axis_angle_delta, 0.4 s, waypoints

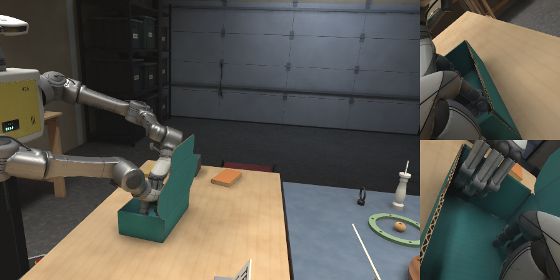R 729 -65 15, 7 -2 -100, 37 93 1, 71, tips 9 -9 132, 17 111 134, 6 47 81, -11 44 72. L 663 80 38, -1 -1 -100, 0 100 -1, 21, tips 16 -33 134, 25 -70 135, 7 -70 135, -12 -70 131. Base. Camera 1142 -935 601, -25 92 -29, 96 27 4

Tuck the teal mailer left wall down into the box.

right position: 0.1 1.1 2.9; rotation: -0.65 0.58 0.49 1.2; gripper: 6.5; thumb: 0.0 -0.1 0.0; index: 0.0 -0.8 0.2; middle: 0.0 0.0 -0.1; ring: 0.0 0.0 0.0
left position: 0.1 0.4 -0.3; rotation: 0.64 0.59 0.49 0.1; gripper: 0.0; thumb: 0.5 -4.2 -2.1; index: -0.2 2.4 -1.0; middle: -0.1 1.5 -0.6; ring: 0.1 0.7 -0.2
base: 0.0 0.0 0.0
